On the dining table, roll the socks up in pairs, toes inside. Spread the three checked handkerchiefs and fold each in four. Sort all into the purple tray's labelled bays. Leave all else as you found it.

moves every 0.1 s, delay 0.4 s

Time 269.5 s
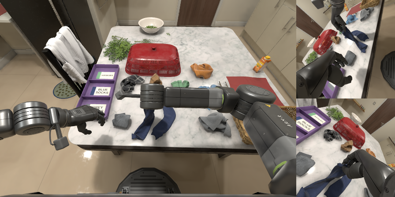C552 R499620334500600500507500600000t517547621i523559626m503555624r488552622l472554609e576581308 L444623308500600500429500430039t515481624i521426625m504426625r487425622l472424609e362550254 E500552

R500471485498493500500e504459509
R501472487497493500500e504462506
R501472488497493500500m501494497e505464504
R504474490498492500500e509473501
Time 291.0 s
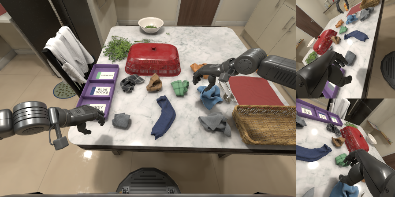C552 R561614357500600500436500577044t515518624i521576625m504577625r488577622l473579609e624551278 L443623308500600500429500430039t515481624i521426625m504426625r487425622l472424609e361550254 E500552

L543504504498499502500i500501500
L542506504498499502500i500499500l500501500
L541507504498498502500t500495499i500502500m500501500
L540508504498498502500t500499500r500501500e533509552
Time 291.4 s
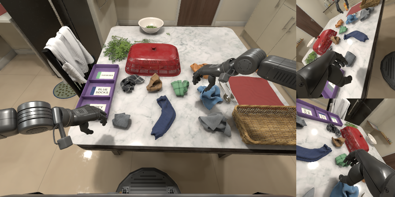C552 R561614357500600500436499577044t515518624i521576625m504577625r488577622l473579609e624551279 L448623309500600499430499429039t515481624i521426625m504426625r487425622l472424609e362551257 E500552

L539508503498499502500t500497500e538509548
L537509503499499502500t500501500m500501500e537511541
L536510503498499502500t500501500e538512536
L535511504498498502500i500499500m500499500r500501500l500501500
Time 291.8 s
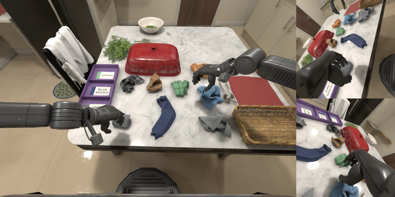C553 R561614357500600500436500577044t515518624i521576625m504577625r488577622l473579609e623551278 L466626310496600495431494427035t515477624i521427625m504427625r487426622l472425609e376555285 E500552

L537513505498498502500i500501500m500501500
L538515505498498502500t500499500
L539518505497498502500t500496500m500501500e546515523
L539519505497498502500t500499500i500501500m500501500r500501500l501501500e546515519
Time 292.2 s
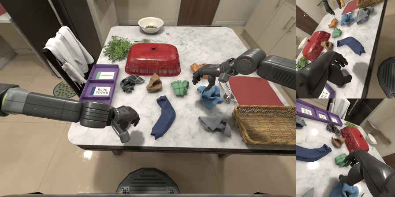C553 R561614357500600500436500577044t515518624i521576625m504577625r488577622l473579609e623551278 L482631312493599492433489427035t515478624i521428625m504427625r487427622l472425609e392559301 E500552

L536520505498497502500t500497500i500501500e544516514
L532520504498497502500t500501500m500501500r500501500l500501500e539516510
L524519504498498502500t500498500l500501500
L515517502497498502500t500501500
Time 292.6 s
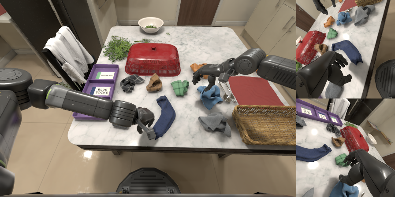C553 R561614357499600500436499577044t515518624i521576625m504577625r488577622l473579609e623551278 L498638314490599488436484425032t515476624i521429625m504428625r487428622l472426609e410566311 E500552

L507514501498498502500
L502512500499499501500
L499511500499500501500
L499509500
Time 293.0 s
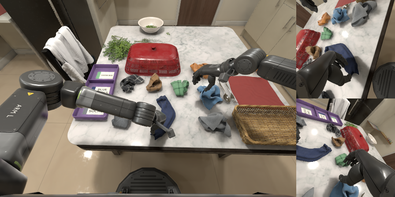C553 R561614357499600500436499577044t515518624i521576625m504577625r488577622l473579609e623551278 L508646315487598483439479424031t515475624i521429625m504429625r487429622l472427609e423571313 E500552

L499508499499500501500
L500507499499500501500
hold
hold
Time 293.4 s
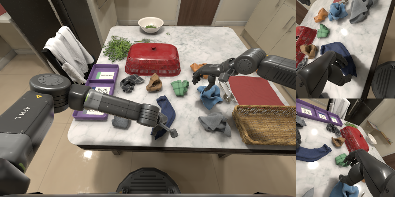C553 R561614357499600500436499577044t515518624i521576625m504577625r488577622l473579609e623551278 L509652316485597481440476424032t515476624i521429625m504429625r487429622l473427609e426574313 E500552

Li500499501
hold
Lm500499501
L498501496t500501500i501497500
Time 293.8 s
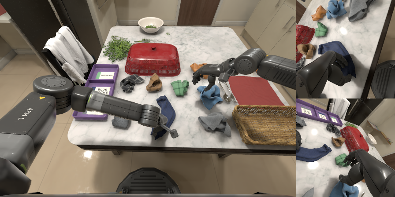C553 R561614357499600500436499577044t515518624i521576625m504577625r488577622l473579609e623551278 L509653316484597480440475424031t515476624i521431625m504430625r487429622l473427609e427575313 E500552

L496501491
L495501487499499500500i501497501m500498501l500499500
L494501485
L494501484499499500500e498501499
L494502484500499500500i500498500
L494502484t500501500m500498500r500499500
L494502484499499500500
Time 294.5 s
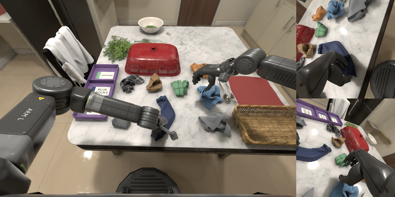C553 R561614357499600500436499577044t515518624i521576625m504577625r488577622l473579609e623551278 L508653313485597480441475423033t515477624i521429625m504429626r487429622l473426609e425576312 E500552

L494502484499498500500t500502500i500497500m500497499r500498500l500499500
L494503483501498499500m500498500
L493503483502498499500t500502500i500497500m500497500r500498500l500498500
L493503482502498499500
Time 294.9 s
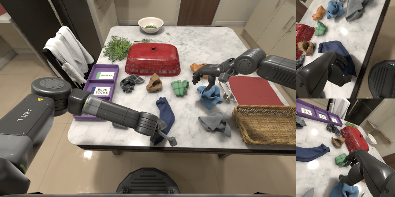C553 R561614357499600500436499577044t515518624i521576625m504577625r488577622l473579609e623551278 L507653308486597481442476423034t515477624i521428626m504428626r487429622l472426609e424577312 E500552

L493503483502498499500t500502500i500497500m500497500r500498500l500498500
L494503483503498499500l500498500
L493503482503498498500t500503500i500497500m500497500r500498500l500497500e498508496
L493503482502499498500m500498501l500498500
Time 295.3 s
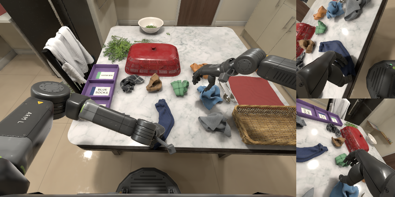C553 R561614357499600500436499577044t515518624i521576625m504577625r488577622l473579609e623551278 L506653302488598482443478421038t515479624i521426625m504426625r487426622l472425609e422580310 E500552

L494502486501499499500
L496502491i500501501
Lm500501501
hold
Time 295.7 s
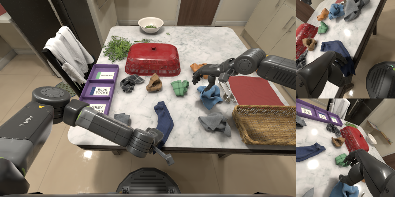C553 R561614357499600500436499577044t515518624i521576625m504577625r488577622l473579609e623551278 L504653296492599487445485418045t515482624i521422625m504422625r487424622l472422610e421583308 E500552

Li500502500m500501500
L498503498500500500500r500499500
L497504497504500497500
L496506495509500494500t500501500i501500500r500499500l500499500
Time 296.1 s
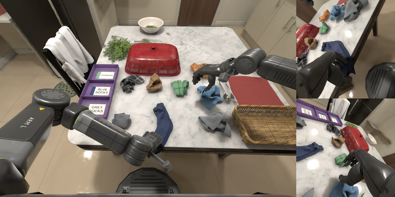C553 R561614357499600500436499577044t515518624i521576625m504577625r488577622l473579609e623551278 L503653294493599488445486417046t515483624i521422626m504422626r487424622l472421610e421584308 E500552

L495507494512500493500
L495507495512499493500t501502501i501498500m501498501r500499500l500498500
L496508496512499492500e493515488
L496508496513500492500t500501500i500498500m500498501r500498500e494514487
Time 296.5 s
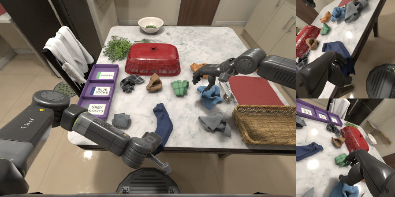C553 R561614357499600500436499577044t515518624i521576625m504577625r488577622l473579609e623551278 L503654293497600495445495417044t514483624i521424626m504423625r487423622l472421610e419587306 E500552

L497508496513500492500i500497500e494515487
L497508497512500492500m500498501e494516485
L497509498513500491500e490520480
L497509498513500491500i499499500e487523474
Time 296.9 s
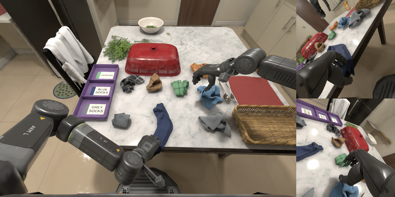C552 R561614357499600500436499577044t515518624i521576625m504577625r488577622l473579609e623551278 L503656293508599511446514417047t515485625i522423625m505422625r487422622l472419610e417592302 E500552

L498510498514500491500e486523471
L498509499514500491500e489521472
L498509500514500491500i500501500e493517476
L499507501513500491500t500497500i500502500m500503500r500503500l500501500e496514480
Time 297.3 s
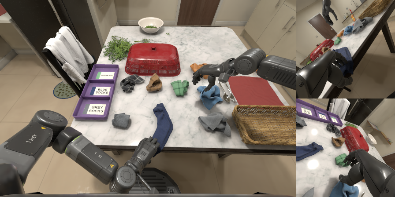C552 R561614357499600500436499577044t515518624i521576625m504577625r488577622l473579609e623551278 L503658293520593530449536422049t515485624i521420625m504421625r487421622l472419610e414598296 E500552

L499505501509500493500t500496500m500501500r500505500l500504500e498509486
L500503502505500496500t501488499i500506500m500504499
L500501503503500498500t500497500i500505500m500505500r500503500
L500500503503500499500t500497500i500505500m500505500r500505500l500504500
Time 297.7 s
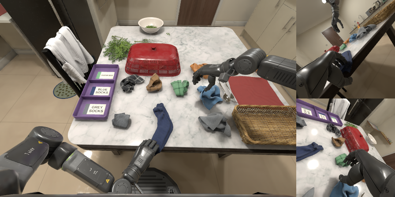C552 R561614357499600500436499577044t515518624i521576625m504577625r488577622l473579609e623551278 L503660293532580550456560433049t515484624i521420625m504419626r487421622l472419610e409608284 E500552

L500500503502500498500i500505500m500505500
L500500503t500497500i500505500m500505500r500504500l500504500
L500499503497500502500i500505500m500505500l500503500
L500497503493500505500t500497500i500505500m500505500r500504500l500504500
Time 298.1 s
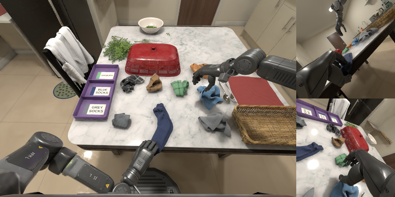C552 R561614357499600500436499577044t515518624i521576625m504577625r488577622l473579609e623551278 L504660294536575555459566437039t515477624i521424625m504423625r487426622l472423610e409609282 E500552

L500497503490500507500t500497500i500505500m500505500
L500497503489499507500t500497500i500505500m500505500r500504500l500504500
L500497503488499507500t500497500i500505500m500505500
L500497503488500507500t500497500i500506500m500505500r500504500l500504500
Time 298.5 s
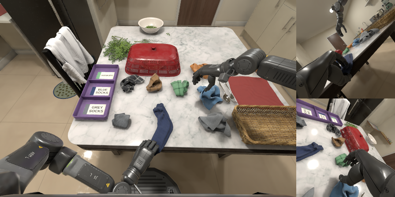C552 R561614357499600500436499577044t515518624i521576625m504577625r488577622l473579609e623551279 L504659295535577553457564436031t515475624i521430625m504428625r487431622l472429610e409609283 E500552

L500498503488500508500t500496500m500505500e503490514
L500498503487500509500i500506499m500505500r500504500l501504500
L500498504486500509500t499496500i500505499m500505500
L500499503487500509500m500506499
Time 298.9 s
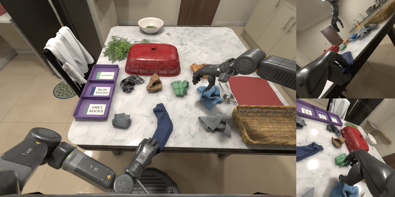C552 R561614357499600500436499577044t515518624i521576625m504577625r488577622l473579609e623551278 L504658296527587541453549427023t515471624i521434626m504432625r487435622l472433610e408606286 E500552

L499501501491500506500t500495499i500505499m500502499r500504500l500504500
L498502500t501493498i500506499m500502499r500504500l500504500
Lt501493498i500506499m500502500
Lt501494498i500506498m500502500
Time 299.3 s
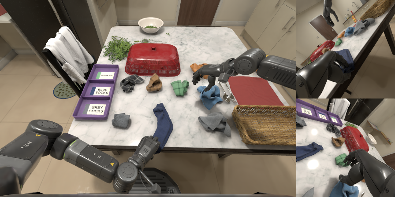C552 R561614357499600500436499577044t515518624i521576625m504577625r488577622l473579609e623551278 L505656296517595525448530420015t515467624i521438626m504436625r487439622l473437610e411602292 E500552

Lt500493498i500506498m500502500r500501500l500501500
Lt500492498m500503500r500501500l500501500
Lt500492497i500503499
L499502501498500502500t500490497i499504499m500503500r500501500l500501500
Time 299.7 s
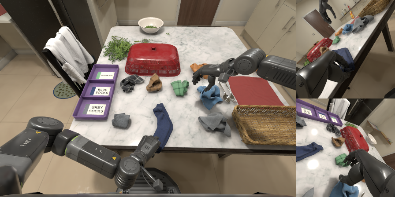C552 R561614357499600500436499577044t515518624i521576625m504577625r488577622l473579609e623551278 L505656296515596522447527419007t516463623i521443625m504438625r487443622l473441610e411601292 E500552

L500501504494500504500t500489496i499505499m500503499r500501500
L501500505491500506500l500501500
L501499505490500507500t501491497i500506498m500502500r500501500l500501500e509489514
L500499504491500506500t502489496i500506498m500502500e509490513
L500499503493500504500t502487495i500507497m500502500r500501500l500501500
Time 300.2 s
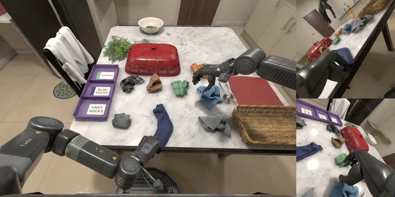C552 R561614357499600500436499577044t515518624i521576625m504577625r488577622l473579609e623551278 L505656296514597522447526419003t516460623i521444624m504439624r487444622l473442610e411601293 E500552

L499500502495499503500t502486495m500502500
L499500502497499502500t502485494i499508497m500502500r500501500l500501500
L499500501498500502500t502484494i499509497
L499500501t502483493i499510497m500502500
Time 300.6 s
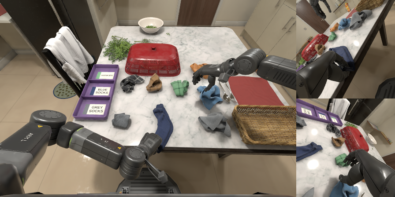C553 R561614357499600500436499577044t515518624i521576625m504577625r488577622l473579609e623551278 L506655297505600508445510417001t515460623i521445624m504443623r487445622l473443610e415597298 E500552

Lt502482492i499512496m500503499r500501500l500501500
Lt502480491i499513495m500504499l500502500
Lt503479491r500502500
Lt503478490i500514495m500504499
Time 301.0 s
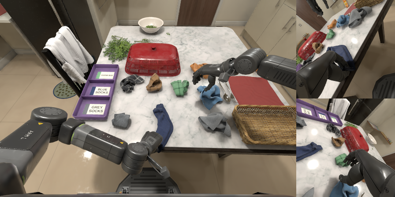C553 R561614357499600500436499577044t515518624i521576625m504577625r488577622l473579609e623551278 L506655297503600504445505416000t515459623i521444624m504444623r487446622l472444610e416596299 E500552

Lt503476489i500515494m500504498
Lt504475488i499516494m500505498
Lt504474487i498516493l500501500
Lt504473487i499517493m500505498r500501500
hold
Lt504472486
Lt503473486m501506497r500501500l500501500
Li494517493m501506498
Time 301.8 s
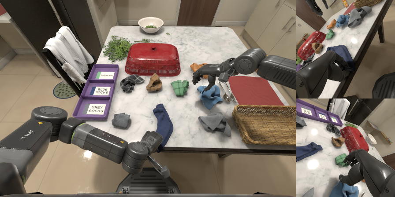C553 R561614357499600500436499577044t515518624i521576625m504577625r488577622l473579609e623551278 L506655297502600504445505417000t514458623i520445625m504446624r487448622l472446610e416596299 E500552

hold
L499500501498499502500
L499498505492499505500t506473486i500519492m500507497r500501500l500501500
L501495508487500508500
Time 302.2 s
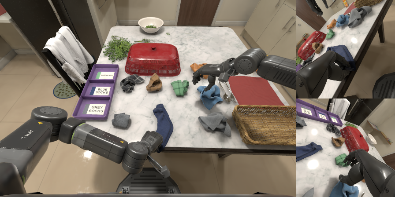C553 R561614357499600500436499577044t515518624i521576625m504577625r488577622l473579609e623551278 L506655297502600504445505417000t515457623i524446625m504446624r487450622l472448610e416596299 E500552

L502493509485500510500t507472486
L504492507485500510500
L504493506485500509500e517484514
L503494506485500509500
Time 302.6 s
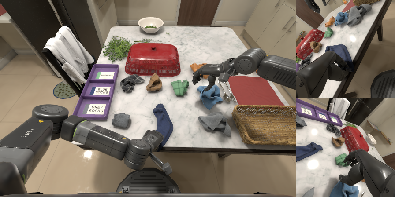C552 R561614357499600500436499577044t515518624i521576625m504577625r488577622l473579609e623551278 L506654298498600497445496416000t512457623i519445626m504445625r487450622l472448610e417595301 E500552

L503495507487500508500
L503496507488500508500
L504497507488500508500
L504498507488500508500
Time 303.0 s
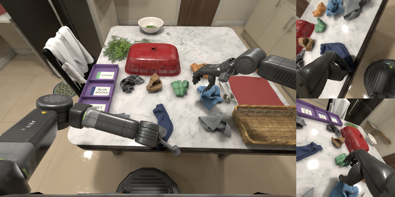C553 R561614357499600500436499577044t515518624i521576625m504577625r488577622l473579609e623551278 L507652300483595473448468421000t513457623i519445626m503445625r487451622l472449610e424587307 E500552

L504499507488500508500
L504499507489500507500
L503500506491500505500
L502501506494500504500
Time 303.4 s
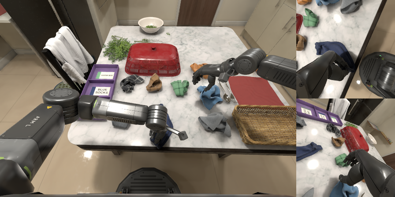C553 R561614357499600500436499577044t515518624i521576625m504577625r488577622l473579609e623551278 L509650303472586457453449428000t513457623i519445626m503445625r487451622l472449610e431585310 E500552

L502501506495500503500
L502501505496500502500
L501501502498500501500
L500500500
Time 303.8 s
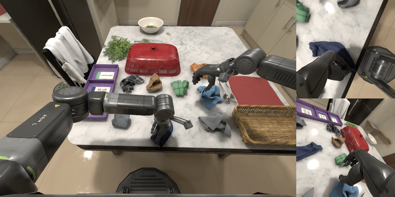C553 R561614357499600500436499577044t515518624i521576625m504577625r488577622l473579609e623551278 L510650305466578447457437435000t513457623i519445626m503445625r487451622l472449610e436584310 E500552

hold
L499499499
hold
hold
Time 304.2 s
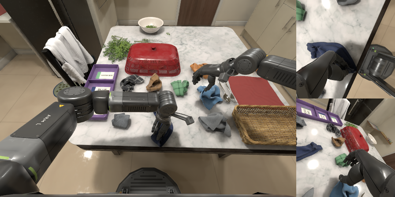C553 R561614357499600500436499577044t515518624i521576625m504577625r488577622l473579609e623551278 L511651307463574443459433438000t513457623i519445626m503445625r487451622l472449610e440584310 E500552

hold
L498499499
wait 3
L500499502500496500500
L500499504501492500500
L500499505501490500500
